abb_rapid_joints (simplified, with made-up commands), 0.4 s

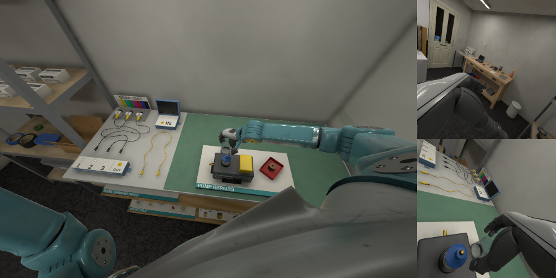R joints 29 58 -59 99 28 -41 47, 446 -312 969, 1 1 -100, 99 12 1, 68, tips 15 5 125, 21 88 126, 4 88 126. L joints 31 -9 4 137 114 99 -100, 409 408 1358, 79 38 -48, 43 -90 0, 96, tips 15 12 123, 21 -106 124, 4 -106 125. Torso joints 521. Base. Head -26 51. Camera 87 -34 1573, 57 -28 -78, -44 -90 0
T_ROB_R: MoveAbsJ [28.7,57.6,-58.7,99.0,28.4,-41.3,47.2], v10, fine, tool0;
T_ROB_R: g_MoveTo 67.9;
T_ROB_R: Set_thumb [15.2,5.4,124.6];
T_ROB_R: Set_index [21.3,88.3,125.6];
T_ROB_R: Set_middle [4.3,88.3,125.6];
T_ROB_L: MoveAbsJ [31.2,-9.3,4.0,137.0,113.7,98.5,-99.9], v10, fine, tool0;
T_ROB_L: g_MoveTo 96.0;
T_ROB_L: Set_thumb [15.1,12.0,123.1];
T_ROB_L: Set_index [21.2,-105.6,124.3];
T_ROB_L: Set_middle [4.1,-106.2,125.3];
Set_torso [521.0];
Set_base [0.0,0.0,0.0];
Set_head [-26.1,50.8];

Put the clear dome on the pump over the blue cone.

T_ROB_R: MoveAbsJ [44.0,53.7,-73.0,75.7,67.9,-25.6,0.5], v300, fine, tool0;
T_ROB_R: g_MoveTo 70.0;
T_ROB_R: Set_thumb [15.3,4.2,124.5];
T_ROB_R: Set_index [21.3,89.1,125.5];
T_ROB_R: Set_middle [4.4,89.2,125.5];
